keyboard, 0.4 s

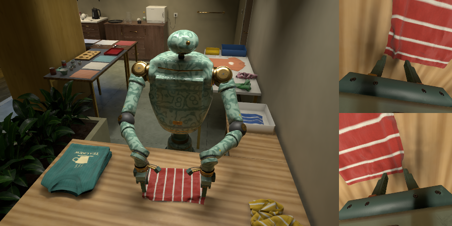R -127 936 833, 6 100 -3, -11 -3 -99, 43. L 172 938 809, -4 100 -1, 11 1 99, 50. Base. Camera 1801, 0 51 86, 100 0 0

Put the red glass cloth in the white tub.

R> d21 r1 w1 k1 q14 j1 z7 L> a13 r5 w34 q14 z5
